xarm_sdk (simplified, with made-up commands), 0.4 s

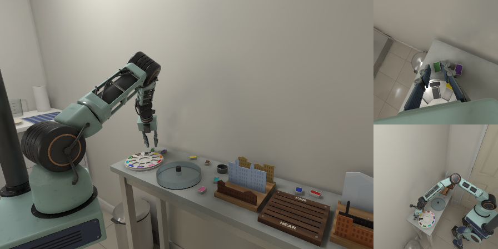R 467 553 54, 20 38 -90, 88 -48 0, 34. Base. Camera 59 -591 504, 47 84 -28, 87 -50 -4
arm.set_servo_cartesian([466.8, 553.4, 54.5, 179.9, -25.3, 61.7])
arm.set_gripper_position(207)
base.move(0.0, 0.0, 0.0)

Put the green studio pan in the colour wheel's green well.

arm.set_servo_cartesian([469.2, 553.9, 32.1, 179.6, -25.7, 60.4])
base.move(-0.1, 0.0, 0.0)
